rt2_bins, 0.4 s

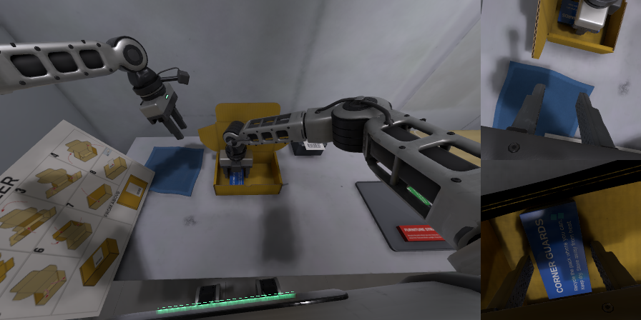R 472 -25 22, 0 0 -100, -8 -100 0, 69. L 513 140 224, -1 -26 -97, -100 7 0, 38. Base. Head -5 50. Camera 116 -7 544, 63 -6 -77, -9 -100 0

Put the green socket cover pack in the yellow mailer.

0 122 126 169 128 128 125 95 128 128 128 128 128 128 166 128 128 128 128 128
